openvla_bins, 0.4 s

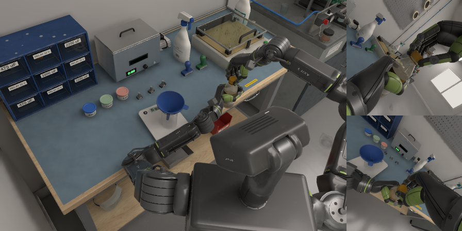R 238 -134 1104, -4 66 75, -67 -57 47, 12, tips 30 39 122, 22 74 127, 4 59 124, -12 57 122, -28 59 109. L 272 -105 1174, 96 -21 19, 28 80 -53, 0, tips 17 -37 119, 19 -50 121, 5 -41 117, -11 -46 119, -27 -55 107. Camera 1004, 5 -65 -76

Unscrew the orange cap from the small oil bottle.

124 130 127 128 128 128 0 127 127 129 128 127 127 127 129 129 128 128 128 128 128 128 129 129 127 127 133 134 0 127 128 129 127 131 126 128 128 128 128 128 128 128 128 128
